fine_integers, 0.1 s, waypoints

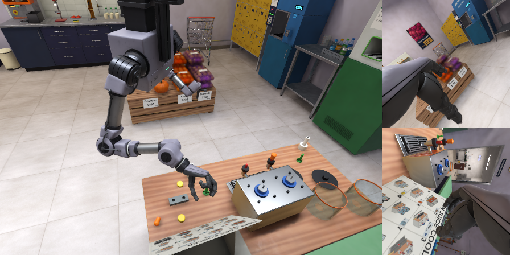R 461 -399 330, 50 -59 -64, 77 64 1, 50, tips 15 14 125, 23 80 126, 5 79 125, -11 40 66, -27 38 59. L 99 580 213, -9 37 -93, 20 -90 -38, 96, tips 15 12 123, 26 -105 124, 5 -106 125, -16 -106 122, -40 -102 103. Base. Camera 542 -819 1038, -26 72 -64, 93 36 3
46059,-39918,33010,9906,20806,-4471,5018,1493,1422,12455,2344,7971,12592,500,7908,12536,-1129,3995,6607,-2706,3766,5939,9895,57995,21327,-27374,-3044,637,9600,1503,1199,12309,2592,-10545,12443,500,-10621,12530,-1612,-10633,12169,-3972,-10202,10318,0,0,0

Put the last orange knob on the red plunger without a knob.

45125,-40275,32010,9906,20805,-4474,5059,1506,1430,12457,2300,7957,12590,500,7958,12530,-1153,3998,6541,-2712,3762,5872,9902,57980,21312,-27449,-2907,583,9600,1500,1194,12310,2592,-10540,12445,500,-10616,12531,-1611,-10632,12169,-3972,-10201,10319,-12,10,-6
